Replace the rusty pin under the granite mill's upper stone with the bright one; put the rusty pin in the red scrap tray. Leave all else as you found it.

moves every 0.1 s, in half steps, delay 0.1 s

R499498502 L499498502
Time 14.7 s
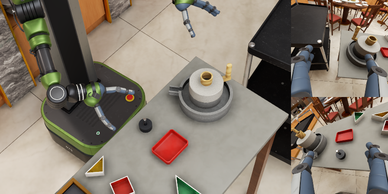C556 R449869487582550472451535420126t500425646i512574647m488574647e369810563 L529854574564552443435497424126t500575645i512426647m488426647e426810649

B504501500
B515503500
B529506500
B540508500
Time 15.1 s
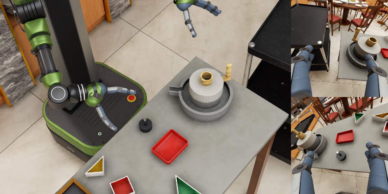C556 R452868486582550471451535420126t500425646i512574647m488574647e372810562 L532852573564552443435497424126t500575645i512426647m488426647e428810648

R512506494 B546509500
B547509500
B542509500
B532507500
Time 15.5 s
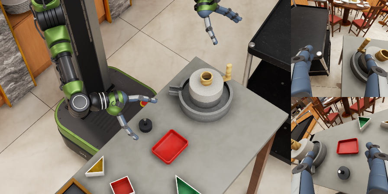C556 R475869475581551472451535420126t500425646i512574647m488574647e393810551 L555854562563553443435497424126t500575645i512426647m488426647e450810638

B519504500
hold
hold
hold
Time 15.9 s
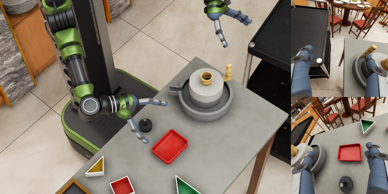C556 R478869474581550472451534420126t500425646i512574647m488574647e398810550 L558854561563552443435497424126t500575645i512426647m488426647e454809636

hold
hold
hold
hold
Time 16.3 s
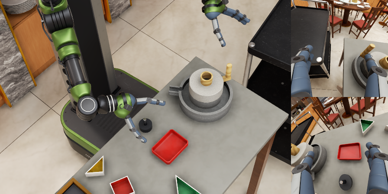C556 R478869474582550472451535420126t500425646i512574647m488574647e398810549 L558854561563552443435497424126t500575645i512426647m488426647e454810636

hold
hold
hold
hold
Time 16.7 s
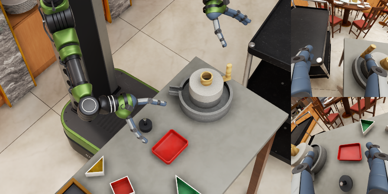C556 R478869474582550472451535420126t500425646i512574647m488574647e398810549 L558853561564552443435497424126t500575645i512426647m488426647e454809635

hold
hold
R502496504499498502500t500506500i500494500m500494500
R504490508499496504500t500512500i500488500m500488500
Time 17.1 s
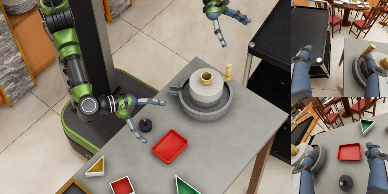C556 R478869474582551472451534420126t500426646i512572647m488572647e398810549 L558854561563552443435497424126t500575645i512426647m488426647e454810635

R512482517497494508500i500489500m500489500
R522476524497492510500t500511499i500490499m500490499
R535472534498490513500t500511500i500489500m500489500
R544468541496488515500t500511500i500489500m500489500
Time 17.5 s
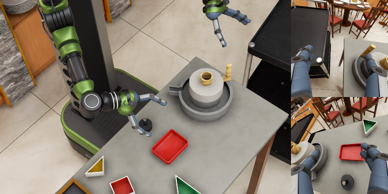C556 R480866476580554474452531418103t500439646i512559647m488559647e397810550 L558853561564552443435497424126t500575645i512426647m488426647e454810635

R551466546495488516500t500512500i500488500m500488500
R554464548495486516500t500511500i500489500m500489500
R553466550495486516500t500511500i500489500m500489500
R554466551495486516500t500501500i500499500m500499500
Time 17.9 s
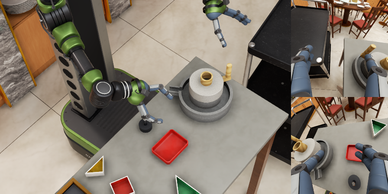C556 R490860485576562479456524413073t500455646i512544647m488544647e394810552 L558854561563552443435497424126t500575645i512426647m488426647e454810635

R554468551495488516500t500511499i500492499m500492499
R554468551495488516500t500503500i500497500m500497500
R554470551497486518500t500505500i500495500m500495500
R554470551498486516500t500509499i500492500m500492500
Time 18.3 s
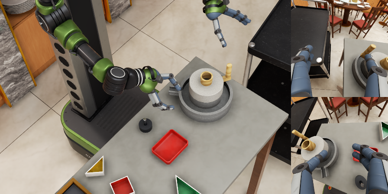C556 R498856492571568481460518410062t500461645i512540646m488540646e393810550 L558853561563552443435497424126t500575645i512426647m488426647e454810635

R556472552496486515500t500524494i500482497m500482497
R556474552495486516500t500506499i500495499m500495499
R556474552495486516500t500493501i500504500m500504500
R556476552497486518500t500486503
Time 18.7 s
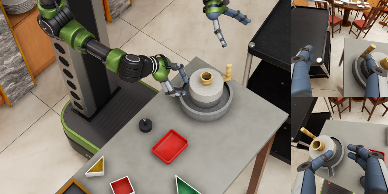C556 R508851502565575485466511407043t500471644i512531645m488531645e397810545 L558853561564552443435497424126t500575645i512426647m488426647e454810635

R557480553497486518500i500506501m500506501
R557482553497486518500
R557486553496486519500
R556492552496486519500
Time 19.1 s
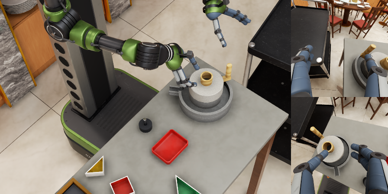C556 R518849510557581488473505404057t500462645i512536646m488536646e405810540 L558853561564552443435497424126t500575645i512426647m488426647e454810635

R551502546495486516500
R539510537496488515500
R526516525497490510500
R514518515500494507500
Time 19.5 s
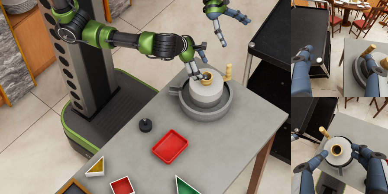C556 R525850517551585490479501402057t500462645i512536646m488536646e412810538 L558854561563552443435497424126t500575645i512426647m488426647e454809636

R505514506499496504500
hold
hold
hold
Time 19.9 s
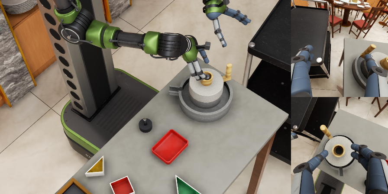C556 R526852518549587490481500402057t500462645i512536646m488536646e415809537 L558854561563552443435497424126t500575645i512426647m488426647e454809636

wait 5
R496496502
hold
hold
hold
hold
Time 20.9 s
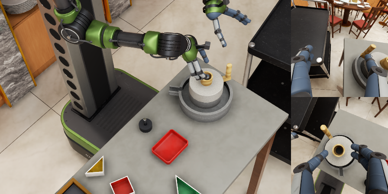C556 R526852518549587490481500402057t500462645i512536646m488536646e415809537 L558853561563552443435497424126t500575645i512426647m488426647e454809636

R498512503
R501526506
R501540508
R503548510
R500554507
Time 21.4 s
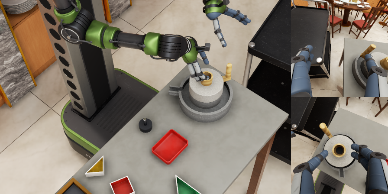C556 R526856519549587490481500402057t500462645i512536646m488536646e415809537 L558853561563552443435497424126t500575645i512426647m488426647e454809636

R499554504t500504500i500496500m500496500
R499548502t500512500i500488500m500488500
R499540502t500512500
R497526500t500512500i500488500m500488500
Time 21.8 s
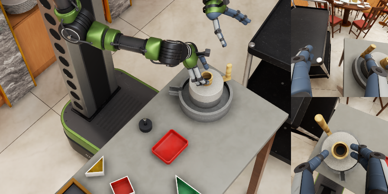C556 R527865519549587490481500402045t500469646i512531647m488531647e415809537 L558853561563552443435497424126t500575645i512426647m488426647e454809636

Rt500502500i500499500m500499500
Rt500514495i500488496m500490497
R499504502t500529487i500476492m500479493
Rt500538479i500467487m500471488
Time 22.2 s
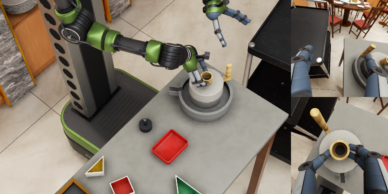C556 R527868519549587490481500402036t500474645i512529647m488526646e415809537 L558853561563552443435497424126t500575645i512426647m488426647e454809636

Rt500536480
Rt500536481i500465486m500470488
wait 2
R498486499
R498472499
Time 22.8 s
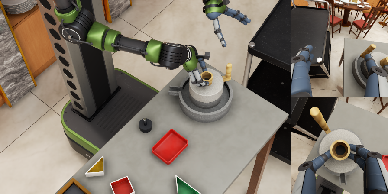C556 R527868520549587490481499402034t500476644i512529646m488525646e415809537 L558853561563552443435497424126t500575645i512426647m488426647e454810636

R498454499
R500438500
R499432502t500536481i500466487
R493430502
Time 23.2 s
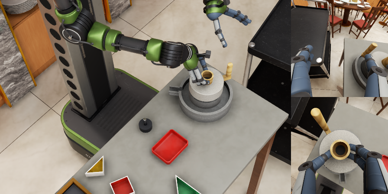C556 R527863519548587491481500402033t500476644i512529647m488524646e415809537 L558854561563552443435497424126t500575645i512426647m488426647e454810636

R493446502
hold
hold
hold
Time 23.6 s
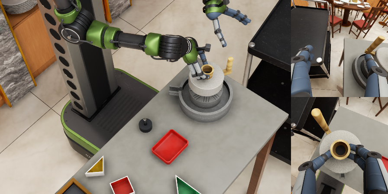C556 R526856519548587490481500402033t500476644i512529647m488524646e415809537 L558853561563552443435497424126t500575645i512426647m488426647e454809636

hold
hold
R497484490500504497500
R499480474500508497500
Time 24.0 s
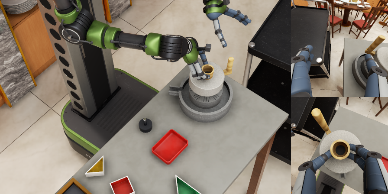C556 R527856519548587491481500402033t500476644i512529647m488524646e415809537 L558854561563552443435497424126t500575645i512426647m488426647e454809636

R506480449500512497500
R509482429498516496500
R512490411498518496500
R512498401498520496500
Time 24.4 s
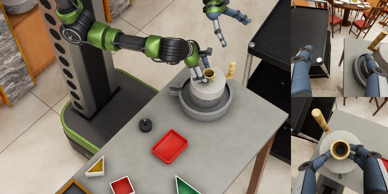C556 R528855512548587488475500403033t500476644i512529647m488524646e417809536 L558854561563552443435497424126t500575645i512426647m488426647e454809636

R512504398498520496500
R512510398498520496500
R512518401497520498500
R512526404497518498500
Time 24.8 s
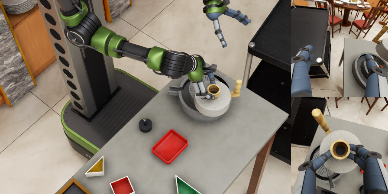C556 R531858493548586481463500407033t500476644i512529647m488524646e423807529 L558854561563552443435497424126t500575645i512426647m488426647e454809636

R510538410497518498500
R510548417498518496500
R508562430500516497500
R505572444498514499500
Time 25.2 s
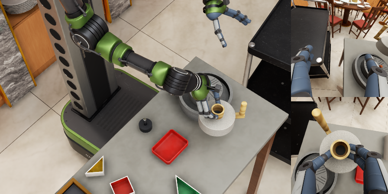C556 R534865479546585476455500411033t500476644i512529647m488524646e428804524 L558854561563552443435497424126t500575645i512426647m488426647e454809636

R502576461498510499500
R500576477
R497562490497504498500
R497548500
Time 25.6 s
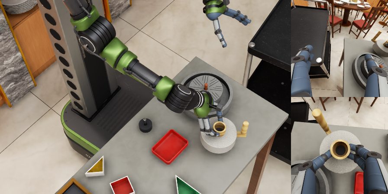C556 R535880470545585473449500414033t500476644i512529647m488524646e436799517 L558854561563552443435497424126t500575645i512426647m488426647e454809636

R496532505
R499528504t500528487i500473491m500478492
R498514503t500510497i500491498m500492498
R498502503500500500500t500499500i500501500m500501500
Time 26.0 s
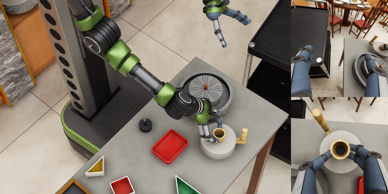C556 R536887470545585472448499414034t500476644i512529647m488524646e440797514 L558853561563552443435497424126t500575645i512426647m488426647e454809636

Rt500498500i500502500m500502500
R495500504t500497500i500503500m500503500
Rt500496500i500504500m500504500
R496498502t500491500i500506499m500508500
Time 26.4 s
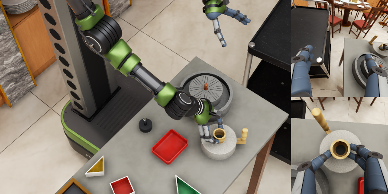C556 R535887470545585472448499414040t500473644i512532648m488527646e440797514 L558854561563552443435497424126t500575645i512426647m488426647e454809636

Rt500492501i500503499m500507501
Ri500501499
hold
Ri500499500
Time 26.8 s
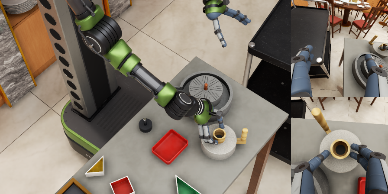C556 R535887470545585472448499414054t500465645i512535647m488535647e440797514 L558854561563552443435497424126t500575645i512426647m488426647e454809636

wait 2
R498484503
R498468503
R498454503
R496448505t500504500i500496500m500496500
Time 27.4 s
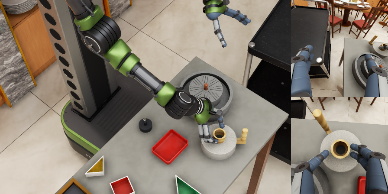C556 R535885471545585472448499414053t500465645i512535647m488535647e437799516 L558854561563552443435497424126t500575645i512426647m488426647e454809636

R495452516500496500500t500512500i500488500m500488500
R493458532500492500500i500488500m500488500
R489462557502486501500t500512500i500488500m500488500
R486460578502482501500t500504499i500496499m500496499
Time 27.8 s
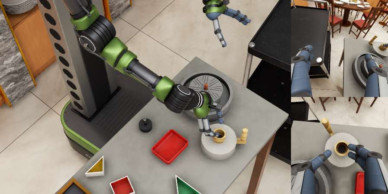C556 R535877474546585474451499413033t500475645i512525647m488525647e432802521 L558854561563552443435497424126t500575645i512426647m488426647e454809636

R484460594502480501500t500516494i500487496m500487496
R483460602502480501500t500502500i500498500m500498500
R483464608502480501500t500513496i500489497m500489497
R482468610502480501500t500496503i500501502m500502502
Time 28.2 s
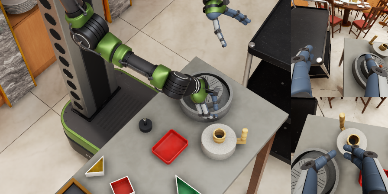C556 R532871489547586479461500408015t500484643i512517645m488517645e425806528 L558854561563552443435497424126t500575645i512426647m488426647e454809636

R481474611502480501500t500507498i500493498m500493498
R481480611502478501500t500494503i500504502m500504502
R482492607502478501500
R484506598502480501500
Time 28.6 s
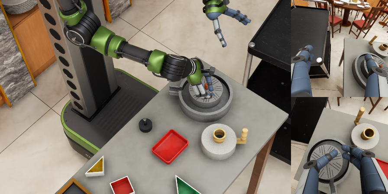C556 R530867507549586485472500404011t500486644i512514645m488514645e419808535 L558854561563552443435497424126t500575645i512426647m488426647e454809636

R487520573502484501500
R492528544
R494522521500494500500
R497512508
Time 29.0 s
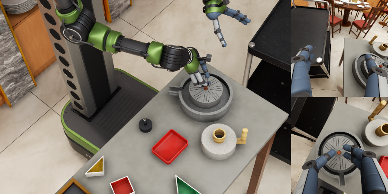C556 R528869519549587490480500402018t500482645i512517646m488517647e417809537 L558853561563552443435497424126t500575645i512426647m488426647e454809636

R498504503500498500500
hold
hold
hold
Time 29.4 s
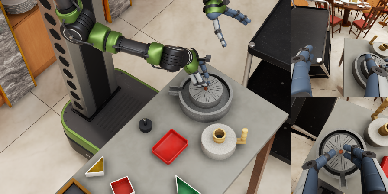C556 R528871520549587490481500402018t500482645i512517647m488517647e417809537 L558853561563552443435497424126t500575645i512426647m488426647e454809636

hold
R500508500
R500520500
R500530500
R499534502t500504500i500496500m500496500
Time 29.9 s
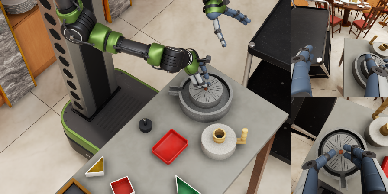C556 R528874520549587491481500402018t500482645i512517647m488517647e417809536 L558854561563552443435497424126t500575645i512426647m488426647e454809636

R499534502i500495500m500495500
R497530500t500505500m500495500
R497520500t500505500i500495500m500495500
Rt500505500i500495500m500495500
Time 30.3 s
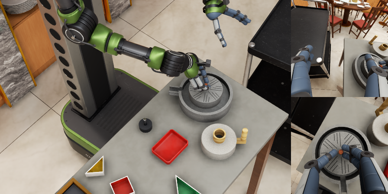C556 R528879520549587490481500402010t500486645i512513647m488513647e418808536 L558854561563552443435497424126t500575645i512426647m488426647e454809636

Rt500505500i500495500m500495500
R499500502t500505500i500499500m500500499
Rt500509496i500493497m500492497
Rt500518490i500485493m500485493
Rt500521487i500481491m500481491
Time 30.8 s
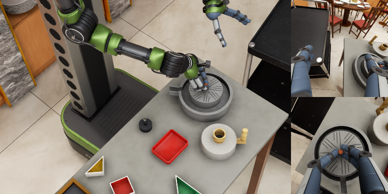C556 R528880520549587490481500402002t500491645i512510647m488511647e419808536 L558854561563552443435497424126t500575645i512426647m488426647e454809636

Rt500516491i500486493m500484493
Rt500516491i500487493m500482492
Rt500518490i500485493m500480491
Rt500521487i500483491m500478489
Rt500522487m500477489
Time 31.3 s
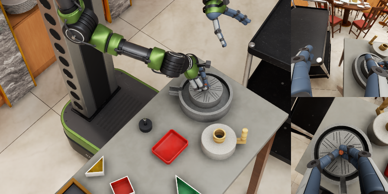C556 R528880520549587490481500402000t500492644i512508646m488511647e419808536 L558853561563552443435497424126t500575645i512426647m488426647e454810635

hold
Ri500483491
R502490501
R503482500
R504472501
R504466501
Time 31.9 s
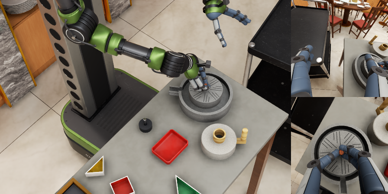C556 R528880520548587490481500402000t500493644i512508646m488511647e419808536 L558854561563552443435497424126t500575645i512426647m488426647e454810636

R503470500
Rt500521488m500476488
hold
hold
